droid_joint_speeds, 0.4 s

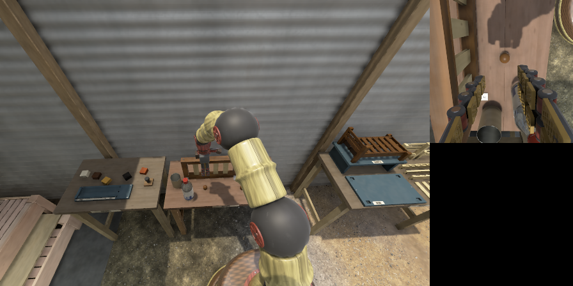R joints -13 34 24 83 0 39 -74, 650 146 218, 1 0 -100, -100 5 -1, 46. Torso joints 261. Camera 56 182 1082, 67 -11 -73, -15 -99 0

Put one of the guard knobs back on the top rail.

[-0.02, 0.31, 0.12, -0.14, 0.02, -0.29, -0.05, 0.65, 0.000]
